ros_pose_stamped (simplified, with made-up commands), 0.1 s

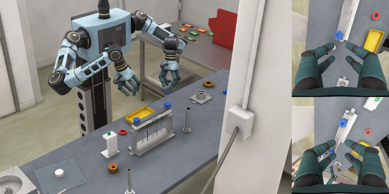R 467 -170 344, 24 25 -94, -90 -31 -31, 20, tips 19 -18 130, 19 18 130, -19 18 130, -19 -18 130. L 487 74 296, 18 -22 -96, -97 -22 -13, 25, tips 19 20 130, 19 -21 131, -19 -21 131, -19 21 131. Base. Camera 1634 -1195 1269, -61 59 -52, 69 72 0
right_pose: {position: {x: 0.4668, y: -0.1696, z: 0.3441}, orientation: {x: -0.809, y: 0.561, z: -0.028, w: 0.172}}
right_gripper: {position: 0.0202}
right_thumb: {thumb_x: 0.0186, thumb_y: -0.0179, thumb_z: 0.1296}
right_index: {index_x: 0.0186, index_y: 0.0185, index_z: 0.1296}
right_middle: {middle_x: -0.0186, middle_y: 0.0184, middle_z: 0.1296}
right_ring: {ring_x: -0.0186, ring_y: -0.0184, ring_z: 0.1296}
left_pose: {position: {x: 0.4866, y: 0.0737, z: 0.2957}, orientation: {x: 0.768, y: -0.624, z: 0.139, w: 0.028}}
left_gripper: {position: 0.0252}
left_thumb: {thumb_x: 0.0186, thumb_y: 0.0200, thumb_z: 0.1303}
left_index: {index_x: 0.0186, index_y: -0.0214, index_z: 0.1305}
left_middle: {middle_x: -0.0186, middle_y: -0.0214, middle_z: 0.1305}
left_ring: {ring_x: -0.0186, ring_y: 0.0213, ring_z: 0.1305}
base: {forward: 0.0000, left: 0.0000, turn_left: 0.000}

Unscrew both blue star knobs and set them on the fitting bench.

right_pose: {position: {x: 0.4796, y: -0.1727, z: 0.3141}, orientation: {x: -0.667, y: 0.735, z: 0.007, w: 0.121}}
right_gripper: {position: 0.0277}
right_thumb: {thumb_x: 0.0186, thumb_y: -0.0221, thumb_z: 0.1312}
right_index: {index_x: 0.0186, index_y: 0.0222, index_z: 0.1314}
right_middle: {middle_x: -0.0186, middle_y: 0.0222, middle_z: 0.1314}
right_ring: {ring_x: -0.0186, ring_y: -0.0222, ring_z: 0.1314}
left_pose: {position: {x: 0.4976, y: 0.0586, z: 0.2828}, orientation: {x: 0.744, y: -0.662, z: 0.087, w: 0.013}}
left_gripper: {position: 0.0288}
left_thumb: {thumb_x: 0.0186, thumb_y: 0.0223, thumb_z: 0.1314}
left_index: {index_x: 0.0186, index_y: -0.0229, index_z: 0.1315}
left_middle: {middle_x: -0.0186, middle_y: -0.0229, middle_z: 0.1315}
left_ring: {ring_x: -0.0186, ring_y: 0.0229, ring_z: 0.1315}
base: {forward: 0.0000, left: -0.0001, turn_left: 0.000}
